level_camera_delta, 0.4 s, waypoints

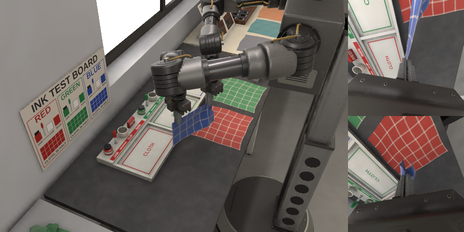R 159 911 1167, 0 100 0, 66 -1 -75, 2. L 17 911 1041, 1 100 0, 66 0 -75, 2. Base. Camera 1075, 0 65 76, 100 0 0

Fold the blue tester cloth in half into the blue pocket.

R501500500500500500499 L501500500500500500499 B500500363
